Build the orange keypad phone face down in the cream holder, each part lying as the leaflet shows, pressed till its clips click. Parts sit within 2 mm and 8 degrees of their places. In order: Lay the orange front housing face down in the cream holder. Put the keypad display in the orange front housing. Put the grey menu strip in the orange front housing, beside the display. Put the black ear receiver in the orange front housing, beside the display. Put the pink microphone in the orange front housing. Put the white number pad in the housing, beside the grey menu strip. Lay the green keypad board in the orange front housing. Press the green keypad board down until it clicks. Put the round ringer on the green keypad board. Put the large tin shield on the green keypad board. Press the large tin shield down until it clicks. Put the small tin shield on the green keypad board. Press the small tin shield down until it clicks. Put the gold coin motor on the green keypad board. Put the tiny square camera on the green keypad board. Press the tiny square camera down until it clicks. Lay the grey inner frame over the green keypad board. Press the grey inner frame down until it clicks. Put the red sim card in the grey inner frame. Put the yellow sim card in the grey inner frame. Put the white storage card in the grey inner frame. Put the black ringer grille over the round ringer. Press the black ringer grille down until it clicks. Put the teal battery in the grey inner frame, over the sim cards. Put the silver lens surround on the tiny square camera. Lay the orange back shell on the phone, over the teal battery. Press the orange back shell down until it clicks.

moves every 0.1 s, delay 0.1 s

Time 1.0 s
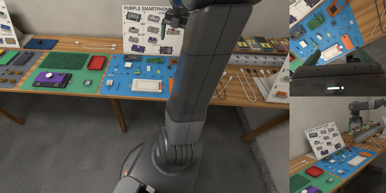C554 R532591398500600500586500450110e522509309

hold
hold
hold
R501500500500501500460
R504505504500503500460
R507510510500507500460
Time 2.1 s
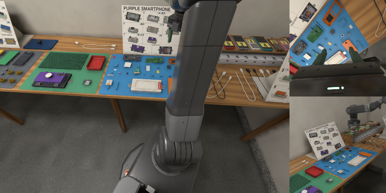C554 R539604411500600500569500428070e524515327

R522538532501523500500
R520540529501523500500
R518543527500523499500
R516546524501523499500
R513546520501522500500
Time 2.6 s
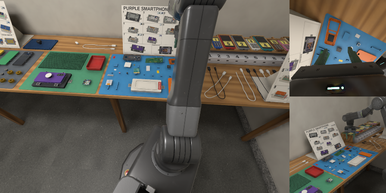C554 R550627427500600499533499406063e529529349

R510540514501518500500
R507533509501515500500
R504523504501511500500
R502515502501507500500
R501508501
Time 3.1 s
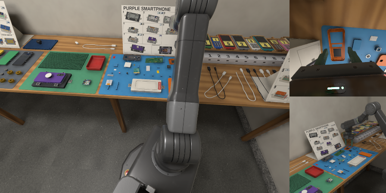C554 R554645433500600500505500400063e531537358

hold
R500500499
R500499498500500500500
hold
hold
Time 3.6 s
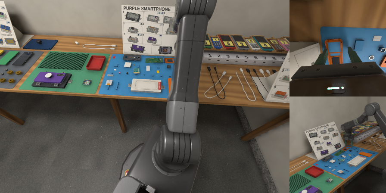C554 R554647433500600500504500400063e531538359

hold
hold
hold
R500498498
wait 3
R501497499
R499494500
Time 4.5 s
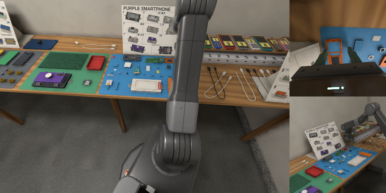C554 R554646433500600500504500400063e531537358

R492493502
R484495505500501500500
R483500506
R488505505500501500500
R493505502
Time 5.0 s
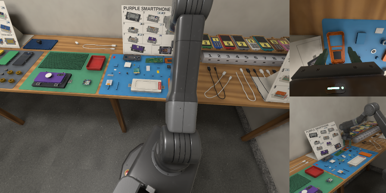C554 R548646436500600500503500400063e528538359

R497502500
R500500499
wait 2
R500499499
R500500499
R500505499
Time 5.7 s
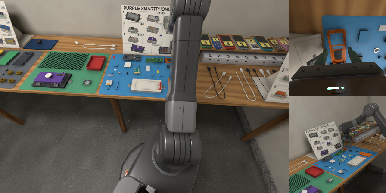C554 R547647436500600500502500400063e527539360

R500509499
R500507499
R500503499
hold
hold
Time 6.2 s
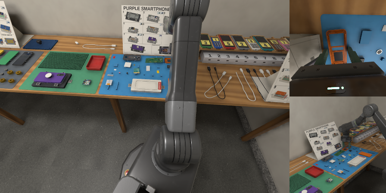C554 R547650436500600500502500400063e527540361

R501499499500501500490
hold
R500499499500500500500
hold
hold
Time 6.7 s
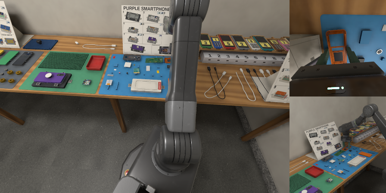C554 R547650436500600500502500400056e527540361

hold
R501489498
R500480497500498500500
R495478492500489500500
R490483487500479500500
R484485479500468500500
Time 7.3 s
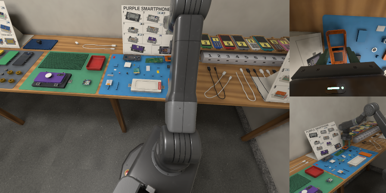C554 R546643434500600500513500401056e526535356

R479486473500460500500
R476488469500457500500
R476491469500457500500
R475494469500457501500
R475495469499457501500
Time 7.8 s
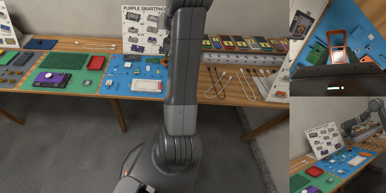C554 R534637420500600500577500436056e520525343

R475496468500457500500
R475497468500457500500
R475498468500457500500
R476500469500457500500
R476501469500457500500
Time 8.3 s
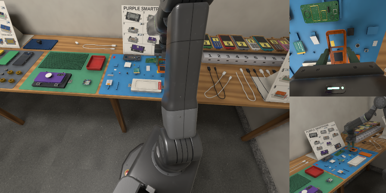C554 R520636404500600500599500511056e515518331

R475502468500457500500
R475504468500457500500
R476505469500457500500
R476507470499457500500
R477509470499458500500
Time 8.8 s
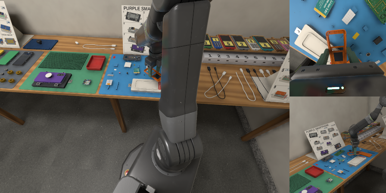C554 R507638388500600500561499579056e510514321

R481511475500464501500
R486510481500472501500
R491509488500481500500
R495507493500487500500
R498504496
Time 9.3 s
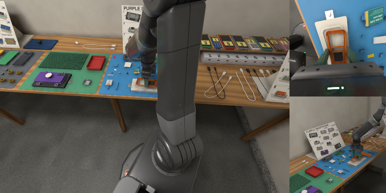C554 R499644378500600500512500599056e507513319

R499502498500498501500
hold
hold
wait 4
R501500500
hold
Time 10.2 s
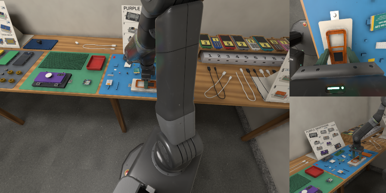C554 R498645377499600500508500600056e507514320

hold
R501499499
hold
R501501499
R501502499
R501503499
hold
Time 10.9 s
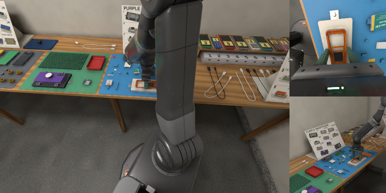C554 R498646377499600500508500600056e507514320

R501501500
hold
hold
hold
R500500499501500499505
hold
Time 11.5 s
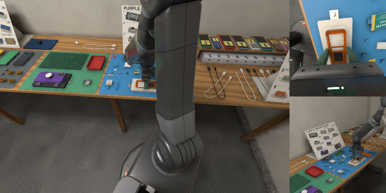C554 R498646377500600500508500600056e506514321

R500500499500500500500
hold
hold
hold
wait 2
R501494499
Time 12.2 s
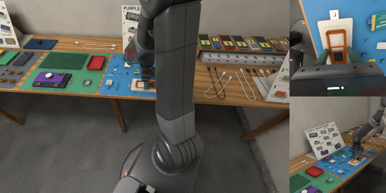C554 R498646377500600500508500600061e506514321

R499488499
R490485501
R478486502500500500486
R464489503
R455491504500499500500
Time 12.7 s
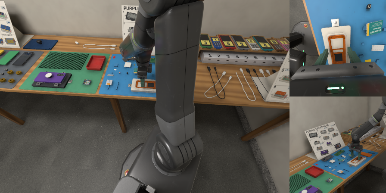C554 R489640378500600500508500600050e505513317

R451494505
R450496505
R450500505
R451503505500499501500
R452506505
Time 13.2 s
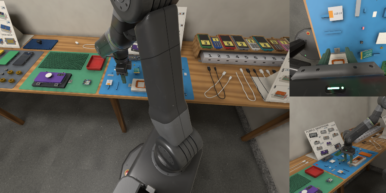C554 R463639381501600500507500600047e493517320

R453508505
R460510504
R470512502499499501500
R482511501
R490509501
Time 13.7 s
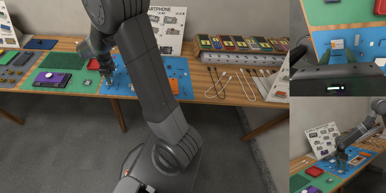C554 R444644383500600499506501600047e481524325

R495505501
R498502500
hold
hold
hold
R501503499501500500500
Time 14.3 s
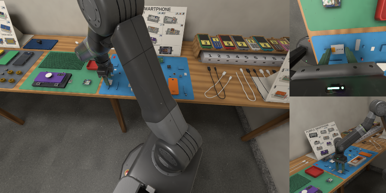C554 R442646383500600499506501600047e479525326

R501507499
R500506499
hold
R501500500
R501500500500500500494
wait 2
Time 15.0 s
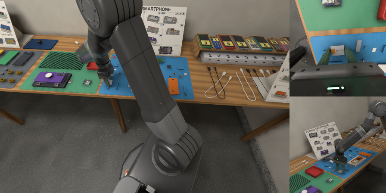C554 R442648383500600500506500600047e478526326

hold
hold
hold
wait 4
R501493499
R503486499500502500500
